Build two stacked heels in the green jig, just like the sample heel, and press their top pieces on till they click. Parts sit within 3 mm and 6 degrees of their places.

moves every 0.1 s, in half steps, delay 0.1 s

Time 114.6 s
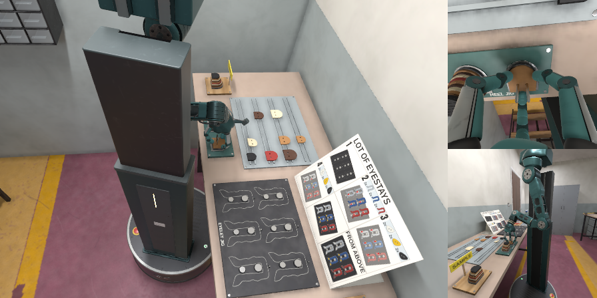C553 R518738439500600500455499411041t500472652i525514652m475515652e447692440

R500494500t500489501i509505500m491505500
R500486500
R502472498t500497500
R506456499
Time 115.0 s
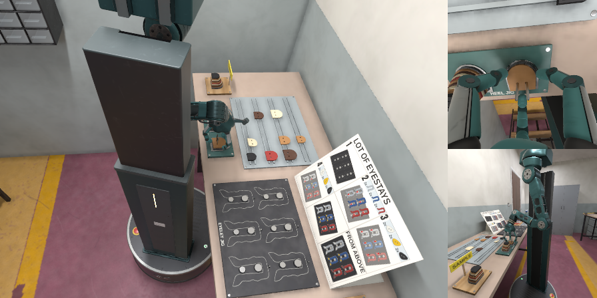C553 R518736439500600500454499411060t500461653i533519652m467519652e448692440

R518442498
R535440496
R561450491
R584466490
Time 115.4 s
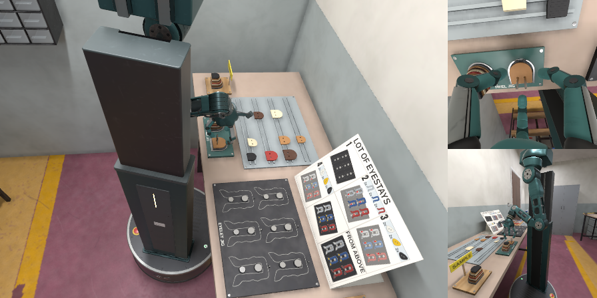C553 R523725439500600500455500411061t500461653i534519652m466520652e459695436

R600484488
R608500487
R611512485
R609520485
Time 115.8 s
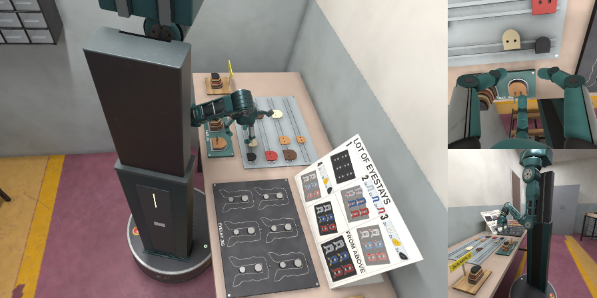C553 R544722436499600500455499411061t500461653i534519652m466520652e482696431

R606526487
R606530487
R606532487
R606534487
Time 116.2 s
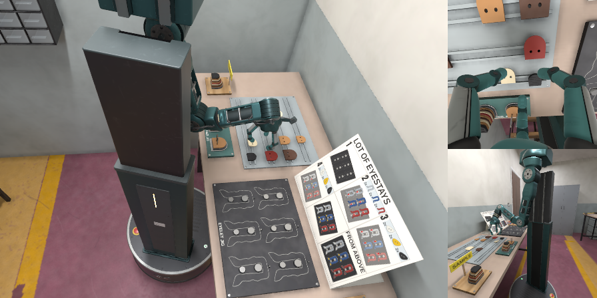C553 R566728434499600500455499411061t500461653i534519652m466520652e500692429

R602536486
R596534487
R578528489
R557522493
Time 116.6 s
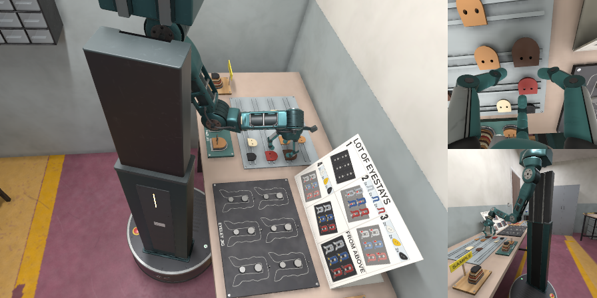C553 R587735432498600500454499411061t500461653i534519652m466520652e516685426

R535514496
R518508498
hold
hold
